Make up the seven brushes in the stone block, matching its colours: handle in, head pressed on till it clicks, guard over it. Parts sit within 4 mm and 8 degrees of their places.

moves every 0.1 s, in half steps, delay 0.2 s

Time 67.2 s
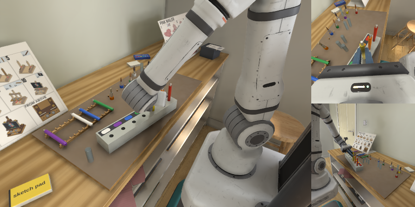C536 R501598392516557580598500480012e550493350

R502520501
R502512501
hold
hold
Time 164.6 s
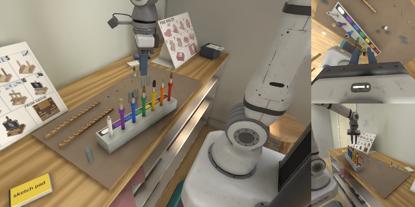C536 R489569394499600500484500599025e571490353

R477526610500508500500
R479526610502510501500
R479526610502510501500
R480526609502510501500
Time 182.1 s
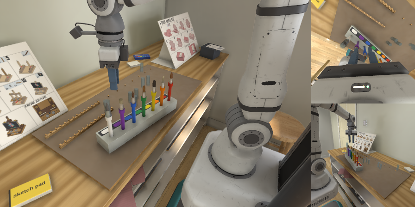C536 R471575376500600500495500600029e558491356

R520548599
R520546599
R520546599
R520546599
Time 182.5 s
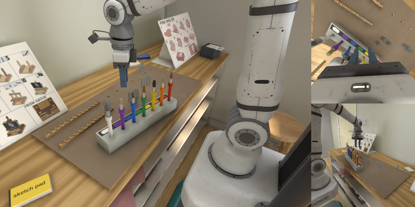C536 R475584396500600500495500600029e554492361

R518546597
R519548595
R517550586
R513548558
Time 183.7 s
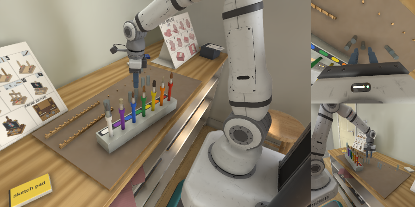C536 R481603426500600500495500600029e544497375

R500542500
R500546500
R500538500
R502524501
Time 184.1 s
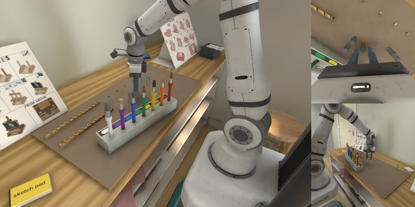C536 R481610426500600500495500600029e541499377

R500510500500500500486
R500504500
hold
hold
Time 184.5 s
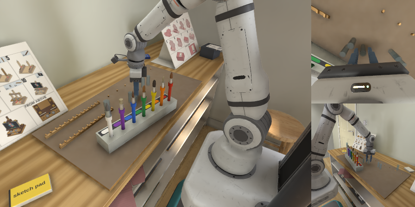C536 R481614426500600500495500600029e540500379

hold
hold
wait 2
R504472495
R508442488
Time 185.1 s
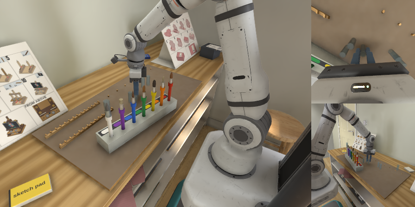C536 R481614426500600500495500600018e540500379

R516414471
R525406455
R533404443
R534406437
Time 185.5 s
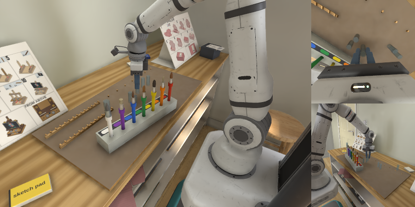C536 R484599421500600500495500600018e548495371

R535410435
R537412434
R538412432
R539414430
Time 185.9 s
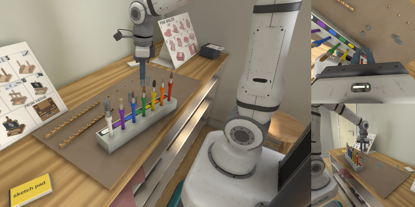C536 R491581408500600501495499600018e564491358

R539424430
R537440434
R528476452
R514508473
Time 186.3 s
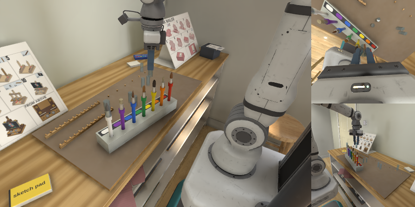C536 R498566394500600501495499600018e579491349

R503518490
hold
hold
hold
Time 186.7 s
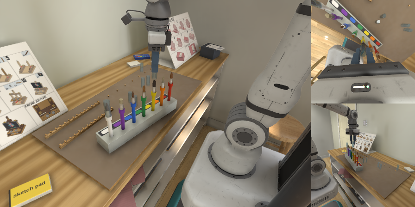C536 R500567391500600500495500600018e581491348

hold
R500510500
R502518501
R502528501
R499530502
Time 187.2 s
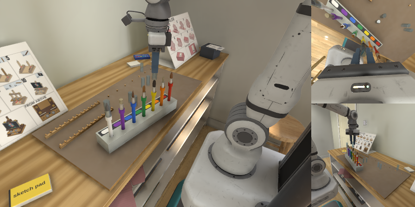C536 R500569391500600500495500600018e581491348

R500534500
R500536500
R500538500
R498536499
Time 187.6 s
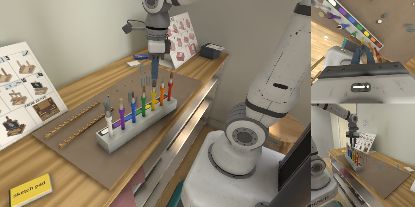C536 R500575391500600500495500600018e580491349

R498528499
R500518500
R500510500
hold
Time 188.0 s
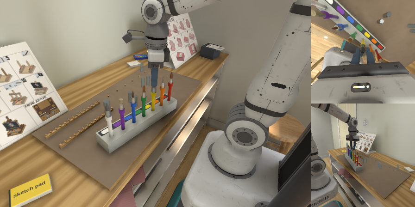C536 R500581391500600500495500600018e578491350

hold
R500502500498500499511
hold
hold
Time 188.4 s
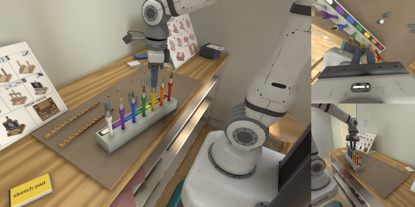C536 R500581391500600500495500600019e578491350

hold
hold
hold
hold
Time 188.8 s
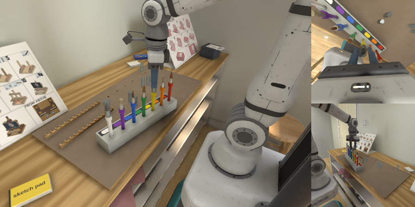C536 R500581391500600499495501600029e578491350

R500468500500502500500
R501438502500504500500
R498424516502506501500
R494440536500508500500
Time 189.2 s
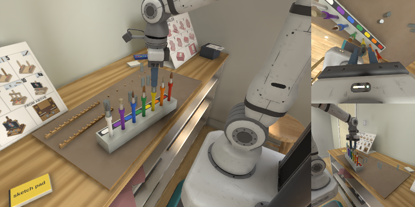C536 R500575391500600500496500600029e579491349

R487474569500512500500
R484506595500514500500
R482528609500514500500
R481536613500514500500
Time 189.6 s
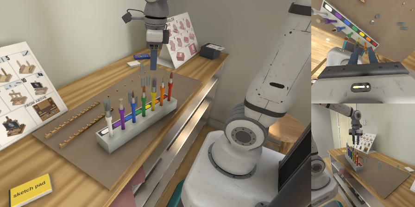C536 R498569403500600500504500600029e574490352

R481538613502516501500
R481538613502516501500
R481536613502514499500
R481536613502514501500
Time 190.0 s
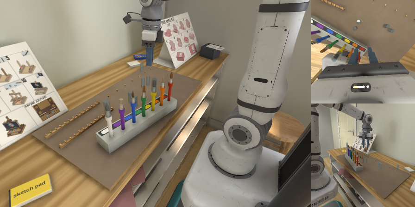C536 R494576425500600499514501599029e560492364

R481536613502514501500
R481536613500514500500
R481538613500514500500
R481538613502516501500
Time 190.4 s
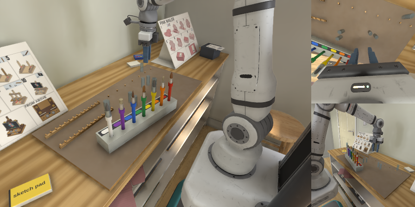C536 R491583447500600499523501597029e549497380

R481536611502516501500
R481536613502514501500
R481536613502514501500
R481536611502514501500
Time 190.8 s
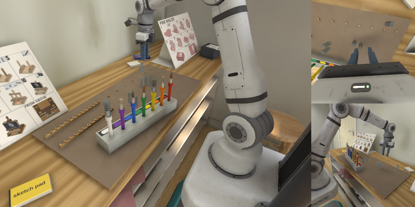C536 R487590470500600499533501594029e540507397

R480536607502514501500
R482542601500514500500
R488544571502512501500
R493542540502508501500
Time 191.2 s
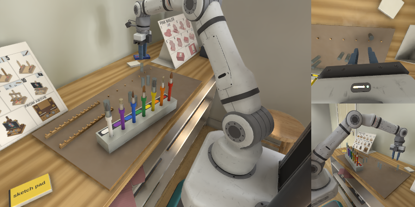C536 R483598491500600499542501591029e533522414

R497524512
R499510504
hold
hold
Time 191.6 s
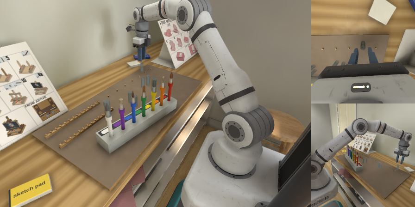C536 R482604496500600500545500589029e531527418

hold
R500518500
R500536500
R500550500
R500544500
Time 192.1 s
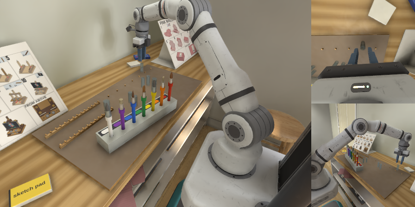C536 R482605496500600500545500589029e531528419

R501530498
R502514499500500500486
R500504500
R499502502
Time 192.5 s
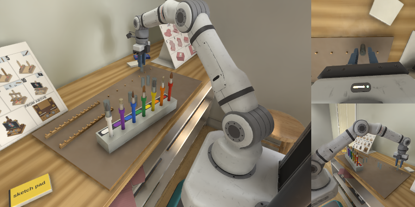C536 R482613496500600500545500589029e530529420

R500502500
hold
hold
hold
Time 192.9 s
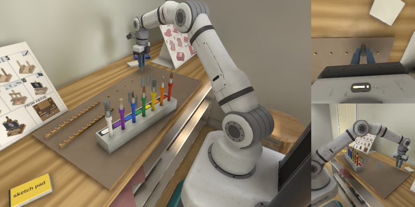C536 R482614496500600500545500589018e530530420

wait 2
R502476494
R506452485
R516432459
R527432433
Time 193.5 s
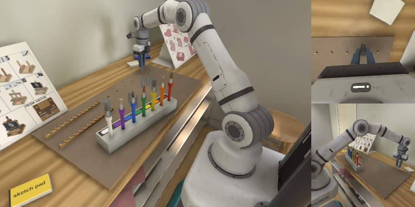C536 R483609495500600500545500589018e531527418

R534436416
R536442410
R537450406
R537450405
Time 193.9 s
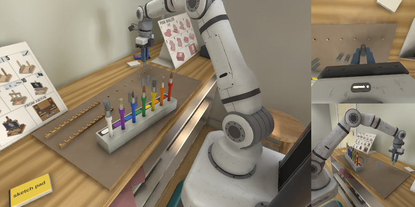C536 R489597480500600501545500589018e538512405

R537452405
R537452405
R537454405
R537452405
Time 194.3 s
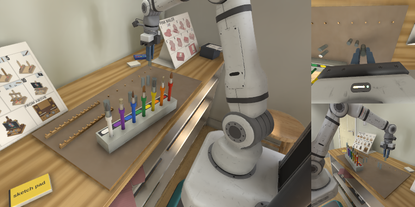C536 R496587461500600501545500589018e547500388

R537454405
R537452405
R537454405
R539454407
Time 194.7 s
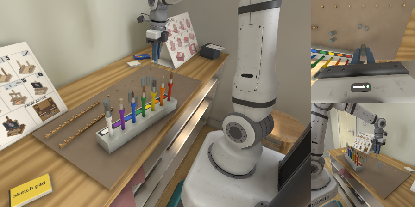C536 R504578442500600501545500589018e558493371

R537454405
R537456405
R537460405
R536468410
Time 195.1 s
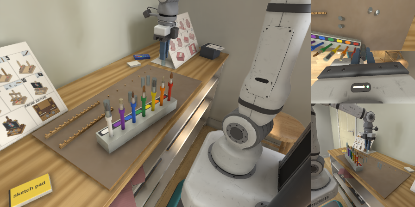C536 R511569423500600501545500589018e571490354

R527488433
R516508459
R504512485
hold
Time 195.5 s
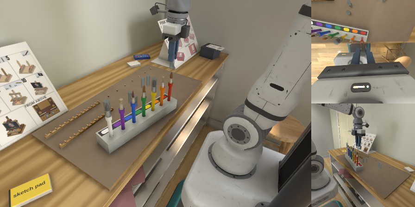C536 R517566409500600501545500589018e582491344

R500500500
hold
hold
R500508500
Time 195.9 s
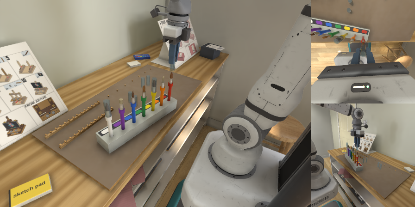C536 R517567409500600500545500589018e582491343

R501518498
R501528498
R500530500
R500534500
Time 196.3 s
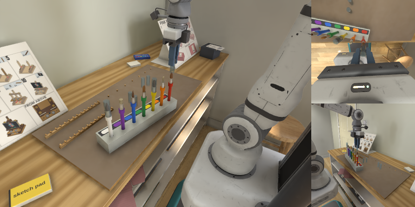C536 R517570408500600500545500589018e581491344

R499534502
R500536500
R500534500
R500528500
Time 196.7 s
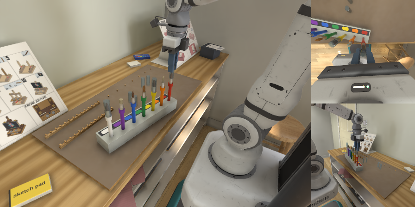C536 R517577409500600500545500589018e580491345

R500520500
R499510502
R500504500
hold
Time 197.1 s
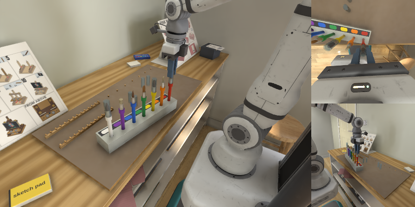C536 R517580409500600500545500589018e579491346

hold
R500504500500500500511
R500502500
hold
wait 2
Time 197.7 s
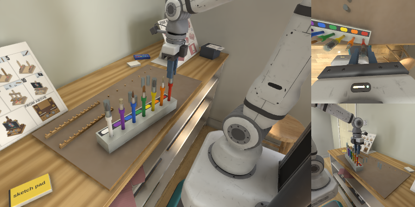C536 R517581409500600500545500589029e579491346

hold
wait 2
R500472500500498500500
R499444504500494500500
R491434518500488500500
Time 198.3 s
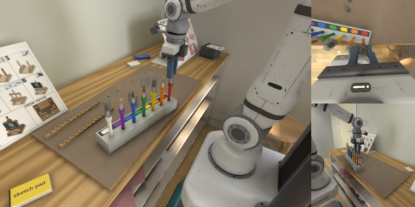C536 R517579409500600500545500589029e579491346

R483452537500482500500
R470492562500474500500
R461528580500470500500
R456554589500468500500
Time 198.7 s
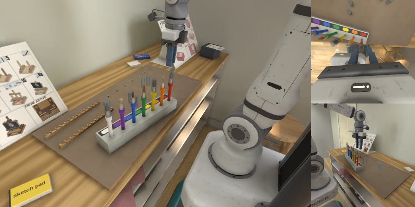C536 R514570415499600500534500594029e576491349

R455560591500468500500
R458560588502468501500
R458562590502468501500
R456562589502468501500
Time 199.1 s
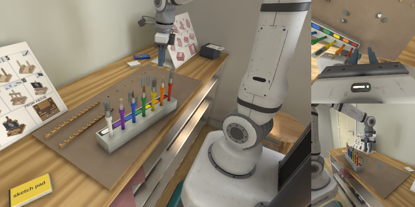C536 R505581433500600499513501599029e562492365

R457562587500468500500
R460562584502468501500
R464564577502470501500
R474556555502476501500
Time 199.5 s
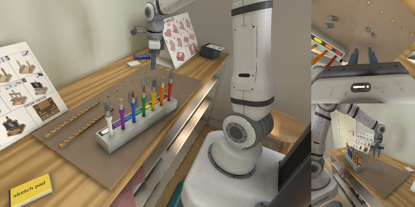C536 R497594450500600499491501600029e549498383

R485548531502484501500
R495526511502492501500
R499510502
hold
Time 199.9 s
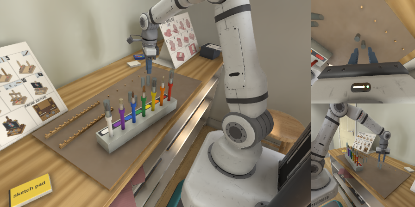C536 R493603458500600500478500598029e543503391

hold
hold
R500518500
R500536500
R500548500
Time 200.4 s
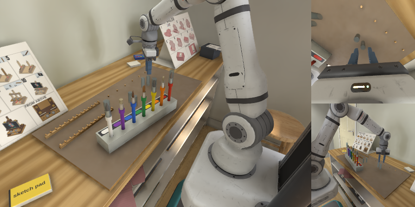C536 R493604458500600500478500598029e543503391

R500544500
R500530500
R501516498500500500487
R500506500
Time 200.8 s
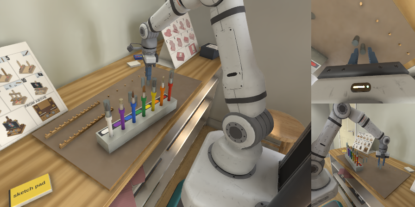C536 R493613458500600500478500598029e541505394

hold
R500502500
hold
hold
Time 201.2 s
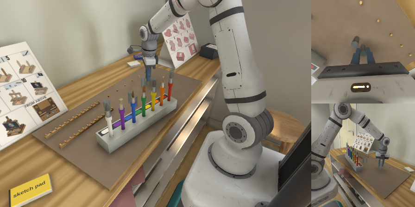C536 R493614458500600500478500598018e541505395

R500500500500500500497
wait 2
R501470496
R503440488500504500500
R509414467500510500500
R516410444500514500500
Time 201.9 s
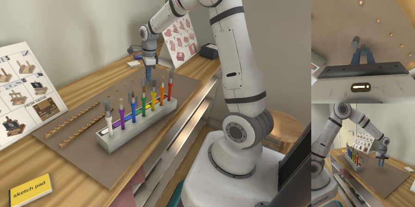C536 R493610458500600500478500598018e542503392

R519412424500514500500
R522418415500514500500
R524428409498516499500
R527432406498516499500
